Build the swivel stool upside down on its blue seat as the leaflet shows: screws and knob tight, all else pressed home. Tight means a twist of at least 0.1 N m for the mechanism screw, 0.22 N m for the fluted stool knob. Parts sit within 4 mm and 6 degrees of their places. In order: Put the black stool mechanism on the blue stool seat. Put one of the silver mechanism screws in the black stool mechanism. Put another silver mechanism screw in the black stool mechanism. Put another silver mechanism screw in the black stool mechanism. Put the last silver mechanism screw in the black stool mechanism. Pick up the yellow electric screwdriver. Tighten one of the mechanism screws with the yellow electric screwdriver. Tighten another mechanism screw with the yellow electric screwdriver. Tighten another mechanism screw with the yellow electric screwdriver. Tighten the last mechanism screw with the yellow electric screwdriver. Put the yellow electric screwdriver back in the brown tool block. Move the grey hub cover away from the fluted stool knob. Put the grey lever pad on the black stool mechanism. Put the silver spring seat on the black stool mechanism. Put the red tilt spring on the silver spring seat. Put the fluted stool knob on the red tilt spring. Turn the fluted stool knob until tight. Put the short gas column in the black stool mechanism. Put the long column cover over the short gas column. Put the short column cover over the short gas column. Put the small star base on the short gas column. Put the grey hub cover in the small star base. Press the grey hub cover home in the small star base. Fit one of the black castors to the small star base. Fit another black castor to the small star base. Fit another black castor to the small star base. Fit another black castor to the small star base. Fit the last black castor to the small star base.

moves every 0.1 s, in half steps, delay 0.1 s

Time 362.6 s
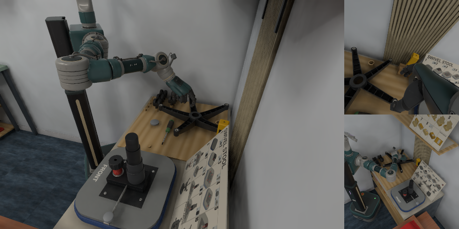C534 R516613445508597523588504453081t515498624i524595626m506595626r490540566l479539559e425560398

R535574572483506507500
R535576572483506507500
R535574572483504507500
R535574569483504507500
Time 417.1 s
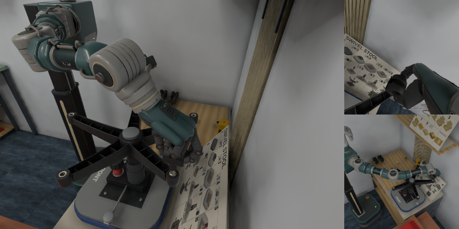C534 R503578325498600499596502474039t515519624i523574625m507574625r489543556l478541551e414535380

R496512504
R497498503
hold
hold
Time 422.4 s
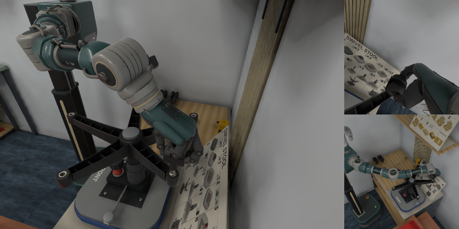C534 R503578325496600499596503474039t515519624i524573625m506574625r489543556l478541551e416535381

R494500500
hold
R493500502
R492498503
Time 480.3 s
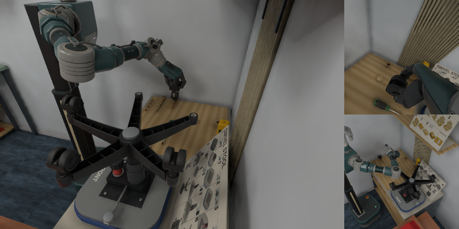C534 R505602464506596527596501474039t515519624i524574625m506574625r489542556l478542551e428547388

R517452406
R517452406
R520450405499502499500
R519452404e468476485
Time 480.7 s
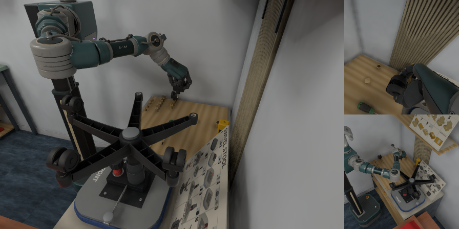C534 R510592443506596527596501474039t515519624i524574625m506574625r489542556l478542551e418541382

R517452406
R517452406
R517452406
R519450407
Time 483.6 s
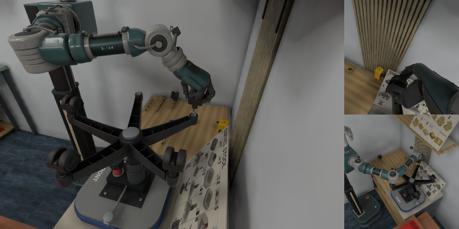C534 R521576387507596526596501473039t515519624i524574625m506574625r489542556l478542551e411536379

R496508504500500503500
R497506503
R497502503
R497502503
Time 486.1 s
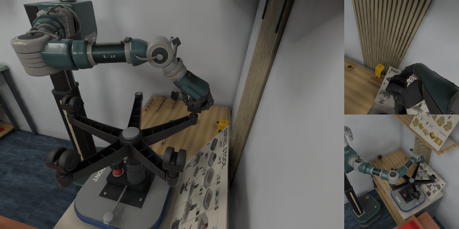C534 R521583388505596526596502473039t515520624i524574625m506574625r489542556l478542551e412539379

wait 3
R495500503t502521495i499489498m500490497
Rt500499500i500499500m500499500
Ri500501500m500501500
Rt500498500i500501500m500501500
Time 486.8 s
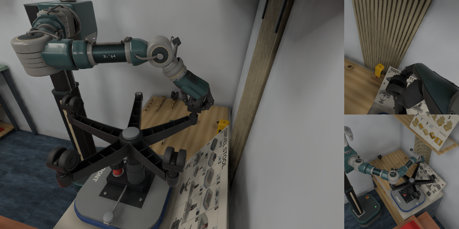C534 R521583388505596526596502473042t516518624i524576625m506576625r489542556l478542551e411539379

Rt500499500i500501500m500501500
Rt500498500i500502500m500502500
Rt500492500i500508500m500508500r500500503l500499503
Rt500491500i499512500m500512500r500499504
Ri499508500m500508500r500498507l501498506
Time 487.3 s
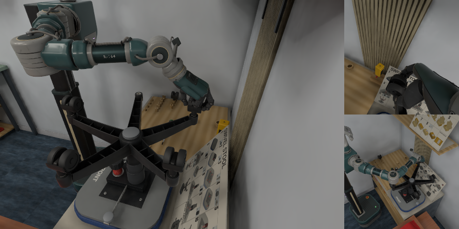C534 R521583388505596526596502473047t516516624i524578625m506578625r489542556l478542551e411539379

Rt500497500i500501500m500501500l501499503
R500482503i500497500m500497500r500500504l500500503
R499458504r500500502l500500502
R498434511t500501500r500500502
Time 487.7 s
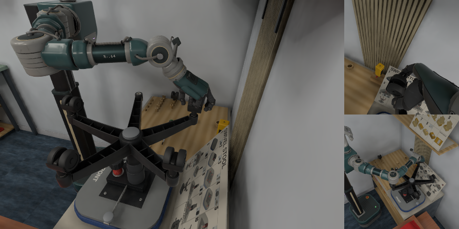C534 R521583388505596526596503473063t515508624i524587626m506587625r490540563l478540557e412538379

R496418523
R494436548l501500501
R492484578r500500501
R491524597
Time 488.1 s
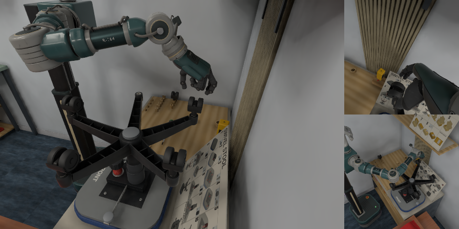C534 R521568392505596526596502473061t515509624i524585626m506585625r490540565l478540559e413535379

R492542602e504506501
R490546604
R489546603
R489546603
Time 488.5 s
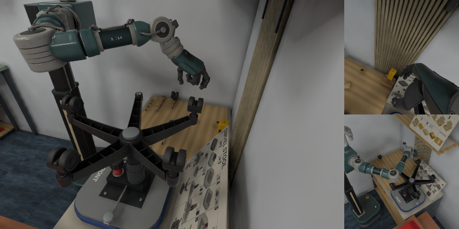C534 R519576413505596526596502473061t515509624i524585626m506585625r490540566l479540559e414536380

R490548601
R490548601
R490546601e538516521
R489546603e542514525
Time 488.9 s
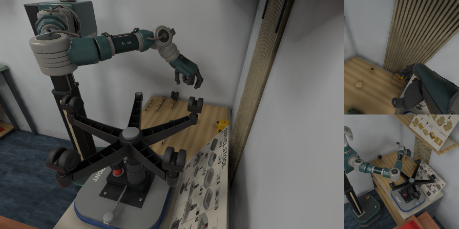C534 R518586434505596526596502473061t515509624i524585626m506585625r490540566l479540559e421540383

R489544603
R490546601
R490546601501498499500
R489546600
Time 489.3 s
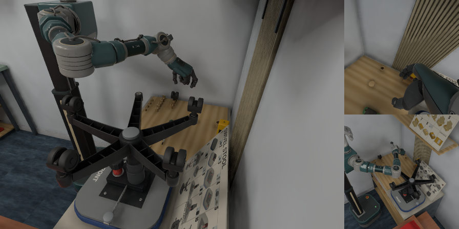C534 R516596456505596526596502473061t515509624i524585626m506585625r490540566l479540559e431545390

R487546601e551530551
R489546603e553530558
R490546601e550534564
R490548601e546538568
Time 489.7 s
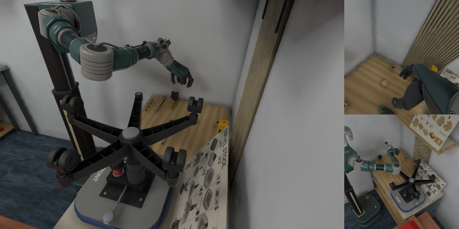C534 R514606477506596527596502474061t515509624i524585626m506585625r490540566l479540559e442551400

R490546601e542538570
R489546600e540540578
R489546600499500499500e534538579
R490548601e530538583
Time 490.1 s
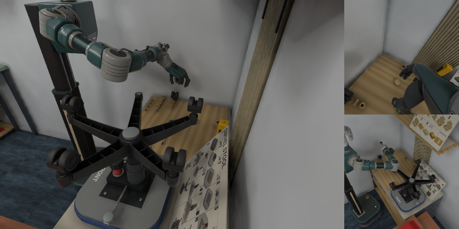C534 R512616498505596527596502474061t515509624i524585626m506585625r490540566l479540559e452559416

R490546601e525538586
R490546601e519536590
R489546600e512534591
R489546600e507532595
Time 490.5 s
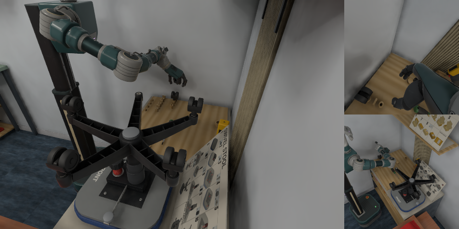C534 R510626520506596526597502474061t515509624i524585626m506585625r490540566l479540559e458567435

R490546598e501530595
R491550586e495530587
R491558564e484536569
R495560539501498499500e474546547
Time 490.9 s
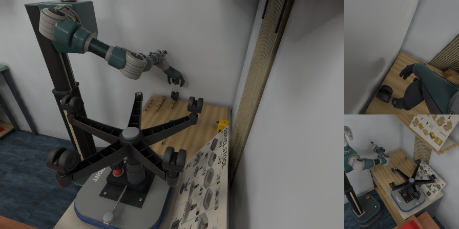C534 R509635538506596526597502474061t515509624i524585626m506585625r490540566l479540559e458574455

R497556516e475544526
R497540500
R497518497
hold
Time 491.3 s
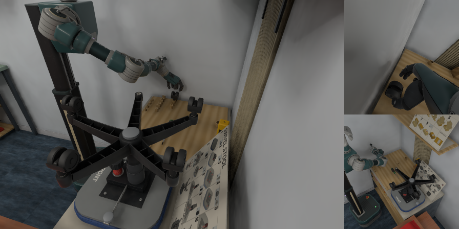C534 R508648545506596527597501475061t515509624i524585626m506585625r490540566l479540559e454582461

hold
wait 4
R500500500
hold
hold
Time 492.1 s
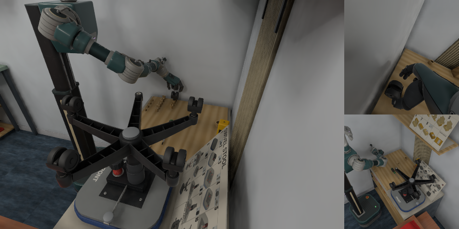C534 R508648545506596527597501475061t515509624i524585626m506585625r490540566l479540559e453582461

hold
R499516499499502499500e488516505
R500532497e478530510
R497542497499500499500e477530511
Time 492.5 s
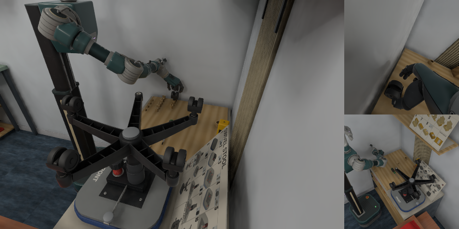C534 R509649544506596527597501474061t515509624i524585626m506585625r490540566l479540559e453583462

R499540499e484518512
R497534500
R497524500
R499512501
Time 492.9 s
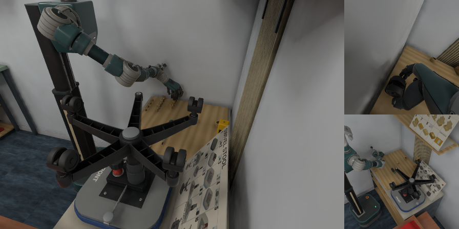C534 R508659544507596526597500474061t515509624i524585626m506585625r490540566l479540559e449588464

hold
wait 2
Rt500505500i500496500m500495500
hold
Rt499505500i500496500m500495500
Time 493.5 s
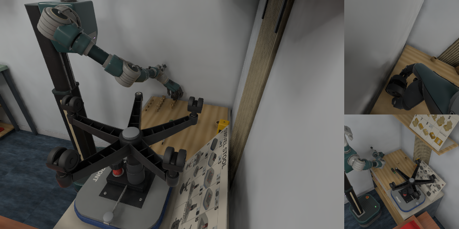C534 R508659544507596526597500474059t516510624i524584626m506584625r490540566l479540559e448589465

Rt499504500i500495500m500495500
Rt500504500i500495500m500495500
Rt500504500i500495500m500495500
Rt500504500i500495500m500495500
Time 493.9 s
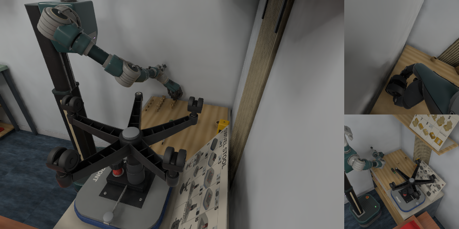C534 R508659544507596526597500474048t515515624i524579626m506578625r490540566l479540559e448589465

Rt500499500i500494500m500499500
Rt500501500i500499500m500499500
Rt501517497i499493498m500492497r500500498l500500499
Rt503533492i499487497m500485495r500500497l500500497
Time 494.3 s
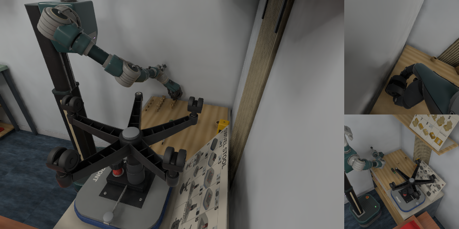C534 R509659544507596526597500474044t515515625i524574626m506575626r490540566l479540559e448589465

Rt504542486i498481495m500480493
R497484500t504540486i498481495r500500497l501501498
R497460500t504541485i498479494m499479492r500500497l501501498
R500432494l501501498
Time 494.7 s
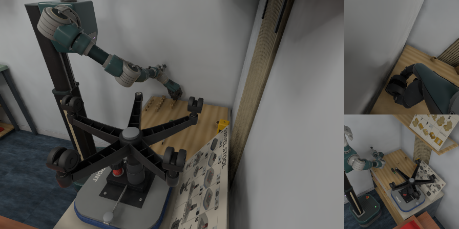C534 R508659544507596526597500474039t515519624i524574625m507574625r490540563l479540556e449588464

R498412485r500500497l500500498e526468462
R496408462e525464442
R494418438r500501497l500500498e518468422
R491428417e506474409
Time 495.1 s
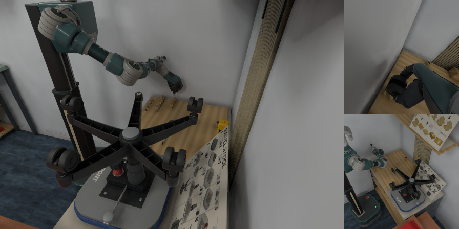C534 R508642540507596526597500474039t515519624i524574625m506574625r490540560l479541554e453583456

R491436408e500472404
R490440406500500500500r500501498l500501498e493468403
R490442406e488468406
R489442404e481466408
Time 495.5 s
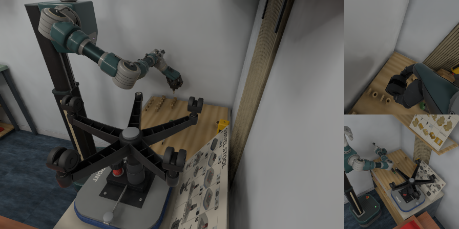C534 R507628522508596526597500474039t515519624i524574625m506574625r490541557l478541552e453577436

R488442406r500502499e476462409
R483440407e471460412
R479440409e464460414
R475440411e457458416
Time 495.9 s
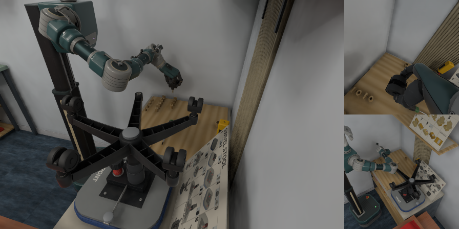C534 R504616501508596526597500474039t515519624i524574625m506574625r490543556l478542551e448569416

R471442412e452458422
R467442414500502500500e445456424
R464442414
R461440414
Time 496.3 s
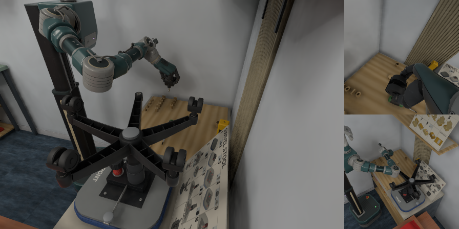C534 R498604482508596526596499473039t515519624i524574625m506574625r490543556l478542551e437560399

R459440417
R457442419499500501500
R456442418
R457442416
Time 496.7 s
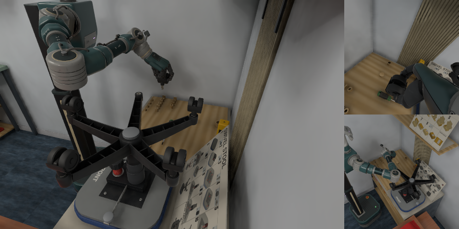C534 R491593465508596526596500473039t515519624i524574625m506574625r490543556l478542551e421551385

R457442416
R457440419
R456440420
R453442420
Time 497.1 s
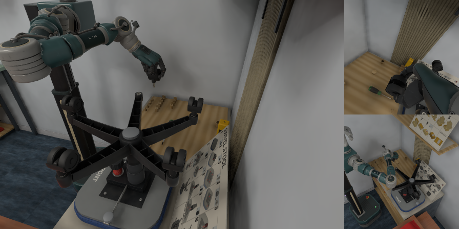C534 R481579445507596526596500473039t515519624i524574625m506574625r490543556l478542551e399541376

R450444423
R452464436
R462496453
R477524472e445490505
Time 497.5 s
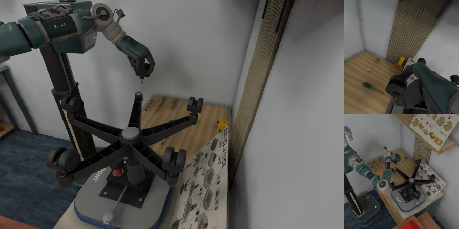C534 R471568428508596526596500473039t515519624i524574625m506574625r490543556l478542551e377533374

R491536489
R497528500t505541485m499479493
R497514503
hold
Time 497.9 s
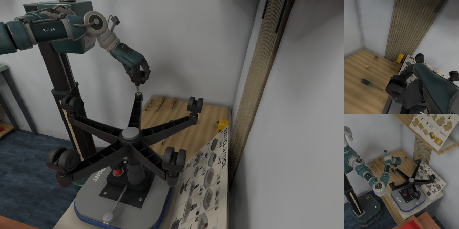C534 R468574424507596526596500473039t515519624i524574625m506574625r490543556l478542551e370532375

R497500503
hold
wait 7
R499498504
hold
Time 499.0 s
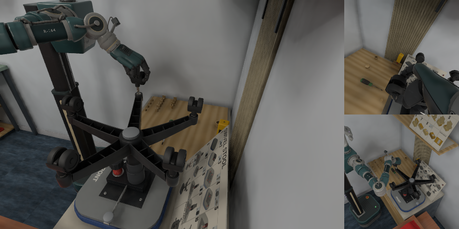C534 R468575424507596526596500473039t515519624i524574625m506574625r490543556l478542551e370531375

R499498504
hold
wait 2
R497502503
R497508503
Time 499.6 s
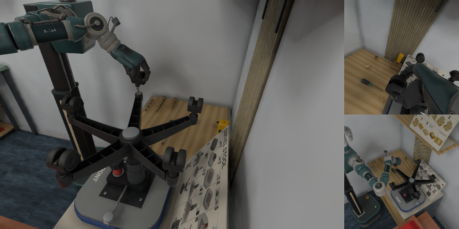C534 R468575425507596526596500473039t515519624i524574625m506574625r490543556l478542551e370532375

R499508501
R500506503499500501500
R500504503
R497504503500500500500
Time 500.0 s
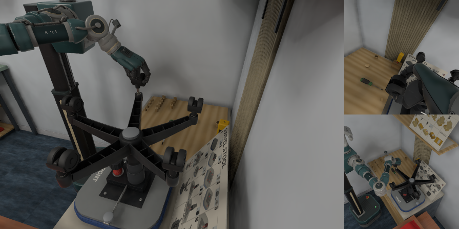C534 R468577425506596526596501473039t515519624i524574625m506574625r490543556l478542551e370532375

R497504503
R497504503
R499506504
R499508501
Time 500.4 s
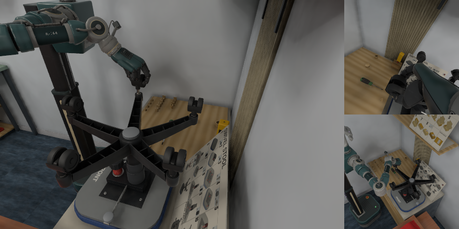C534 R468578425506596526596501473039t515519624i524574625m506574625r490543556l478542551e370532375

R497508503
R497508503
R497508503
R497510503
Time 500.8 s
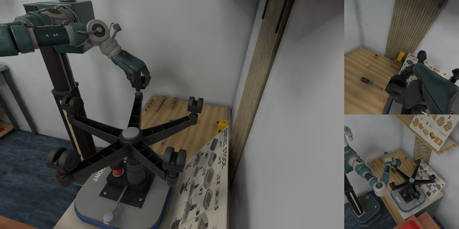C534 R468580425506596526596501473039t515519624i524574625m506574625r490543556l478542551e370532375

R499508501
R497508503
R497506503
R497504503
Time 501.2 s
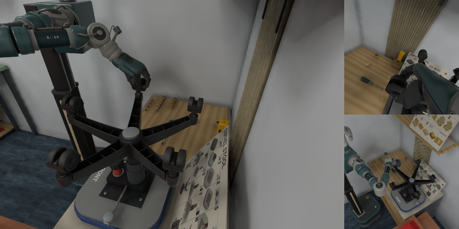C534 R468582425506596526596501473039t515519624i524574625m506574625r490543556l478542551e370532375

R497502503
R497502503
R497504503
R497506503
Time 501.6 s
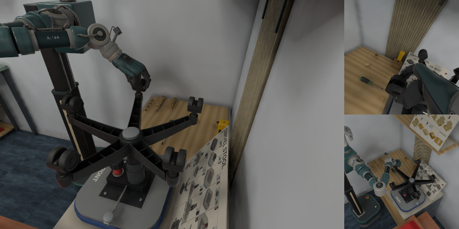C534 R468583425507596526596501473039t515519624i524574625m506574625r490543556l478542551e370532375

hold
R497506503
R497508503
R497498503500500500500
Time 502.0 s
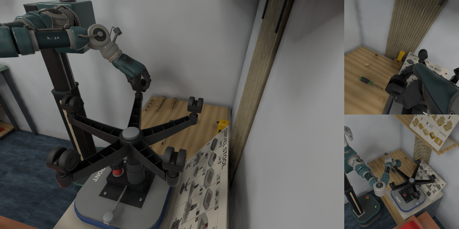C534 R468583425507596526596500473039t516519624i524574625m506574625r490543556l478542551e370532375

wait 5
Rt504539486i498479495m499480493
R496500504t502520495i499490498m500490497
Rt500499500i499500500m500499500
Ri500501500m500501500
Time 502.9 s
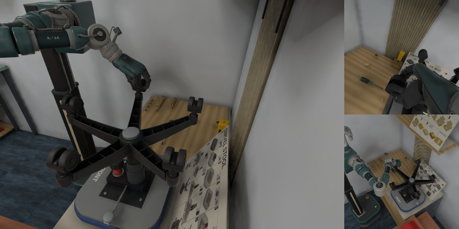C534 R468583425507596526596500473039t516519624i524574625m506574625r490543556l478542551e370531375

Rt500498500i500501500m500501500
Rt500499500i500501500m500501500
Rt500497500i500502500m500502500
Rt500492500i500509500m500508500r500499502l500499501
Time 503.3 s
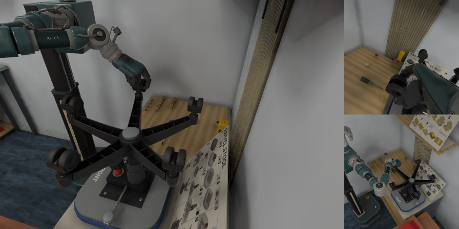C534 R468583425507596526596500473045t515517624i524577625m506577626r490543556l478542551e370531375

Rt500488500i500516499m500515499r500498506l501498505
Rt500487500i500516500m500516500r500498504l500499504
Ri500508500m500508500r500497504l501499506
Ri500501500r500498504
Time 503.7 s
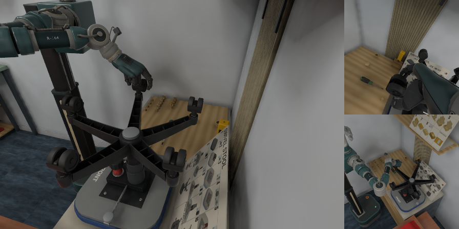C534 R468583425507596526596501473075t515503625i524594625m506593626r490541560l478540555e370531375

Rl501499504
R500482503l500500502
R500458503r500501502l500500501
R499434504
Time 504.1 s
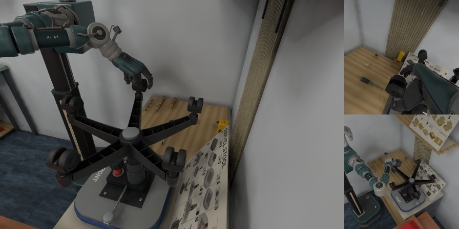C534 R468581425507596526596500473077t515501624i524593625m506593626r490539564l479539559e370531375

R497416503t500501500
R497414503
R500422503
R500438503
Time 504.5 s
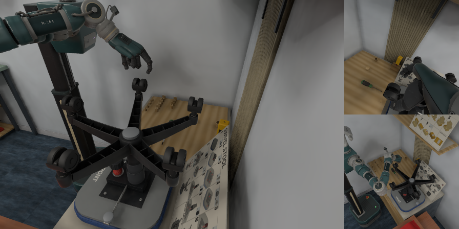C534 R468564425507596526596500473076t515501624i524593625m506593626r490540565l479539559e371532375

R500454503
R497472503
R497486503
R499496504
